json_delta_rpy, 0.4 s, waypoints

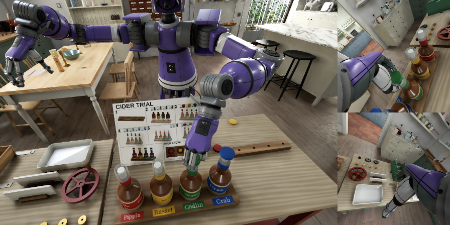R 516 -395 410, 0 0 -100, 100 -6 0, 96, tips 15 -12 123, 21 106 124, 4 106 125, -13 107 122. L 588 237 245, 0 1 -100, -99 16 0, 38, tips 14 -20 124, 24 -74 125, 6 -73 125, -10 -43 55. Base. Camera 871 262 643, -74 -26 -62, -30 95 -4

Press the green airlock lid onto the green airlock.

{"right": {"position": {"x": 0.1, "y": 0.0, "z": -0.3}, "thumb": {"thumb_x": -0.1, "thumb_y": 0.0, "thumb_z": 0.0}}, "left": {"position": {"x": 0.2, "y": -0.1, "z": -9.8}, "grip": 0.23, "thumb": {"thumb_x": 5.0, "thumb_y": -42.2, "thumb_z": -15.9}, "index": {"index_x": -2.7, "index_y": 22.6, "index_z": -5.9}, "middle": {"middle_x": 0.1, "middle_y": 21.6, "middle_z": -8.0}, "ring": {"ring_x": 0.0, "ring_y": 0.0, "ring_z": 1.0}}}
